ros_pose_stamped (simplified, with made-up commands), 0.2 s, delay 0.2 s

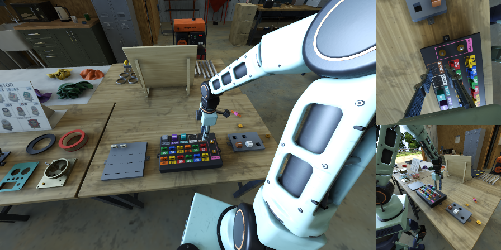R 397 198 107, 0 0 -100, -92 -40 0, 41. Base. Camera -7 159 657, 61 20 -77, 31 -95 0
pose: {position: {x: 0.3967, y: 0.1979, z: 0.1073}, orientation: {x: -0.837, y: 0.547, z: 0.001, w: 0.002}}
gripper: {position: 0.0406}
base: {forward: 0.0000, left: 0.0000, turn_left: 0.000}

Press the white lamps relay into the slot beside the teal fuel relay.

pose: {position: {x: 0.4204, y: 0.1012, z: 0.1021}, orientation: {x: -0.837, y: 0.547, z: 0.001, w: -0.001}}
